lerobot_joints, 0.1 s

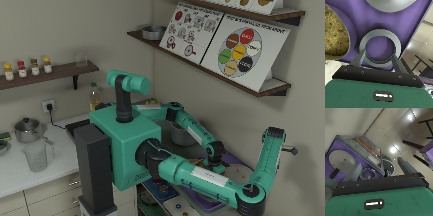R joints 96 76 -85 104 -86 101 -112, 518 -482 1154, -1 0 -100, -64 -77 1, 110. L joints 83 -12 -97 84 83 -84 99, 434 -223 980, 1 1 -100, 3 -100 -1, 80. Torso joints 724. Base. Camera -579 -1161 2109, 53 72 -46, 81 -59 0
{"right_j1.pos": 95.8, "right_j2.pos": 76.0, "right_j3.pos": -84.7, "right_j4.pos": 104.0, "right_j5.pos": -86.1, "right_j6.pos": 100.7, "right_j7.pos": -111.6, "right_grip.pos": 100, "left_j1.pos": 82.8, "left_j2.pos": -12.2, "left_j3.pos": -97.1, "left_j4.pos": 83.9, "left_j5.pos": 83.0, "left_j6.pos": -84.1, "left_j7.pos": 98.6, "left_grip.pos": 73, "t1.pos": 724.3, "forward.pos": 0.0, "left.pos": 0.0, "turn_left.pos": 0.0}

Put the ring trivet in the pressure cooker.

{"right_j1.pos": 95.8, "right_j2.pos": 76.0, "right_j3.pos": -84.7, "right_j4.pos": 104.0, "right_j5.pos": -86.1, "right_j6.pos": 100.7, "right_j7.pos": -111.7, "right_grip.pos": 100, "left_j1.pos": 81.7, "left_j2.pos": -12.5, "left_j3.pos": -97.9, "left_j4.pos": 84.0, "left_j5.pos": 81.7, "left_j6.pos": -83.0, "left_j7.pos": 99.3, "left_grip.pos": 73, "t1.pos": 724.3, "forward.pos": 0.0, "left.pos": 0.0, "turn_left.pos": 0.0}
